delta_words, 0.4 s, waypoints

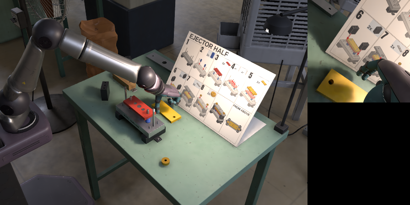R 54 882 1035, 1 100 1, 80 -2 60, 77, tips 15 1 124, 24 93 125, 6 92 126, -10 41 65, -21 39 59. Base. Camera 918, 0 64 77, 100 0 0

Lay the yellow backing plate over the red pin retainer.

R down 13 away 1 tipaway 0 close 9t500505500i500495500m500495500r500500500l500500500 B500500500
